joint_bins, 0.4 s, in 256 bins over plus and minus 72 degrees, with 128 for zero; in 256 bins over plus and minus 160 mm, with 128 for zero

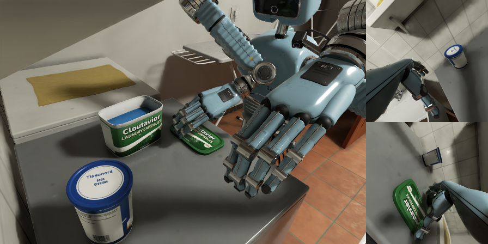R joints 139 28 -102 125 74 -98 107, 479 9 41, 5 -53 -85, 100 4 3, 108, tips 16 17 124, 25 161 125, 7 161 125, -11 161 120, -28 158 101. L joints 75 79 -15 98 70 -90 29, 630 322 213, 0 0 -100, -100 -1 0, 108, tips 16 -21 126, 24 -156 127, 6 -157 126, -11 -158 122, -28 -157 102. Torso joints 223. Camera 891 444 434, -53 -65 -54, -79 61 4

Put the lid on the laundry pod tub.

124 123 124 129 123 129 134 255 128 128 128 128 128 128 128 128 128 128 128 128 128 128 128 128 128 128 128 128 128 128 255 128 128 128 128 128 128 128 128 128 128 128 128 128 128 128 128
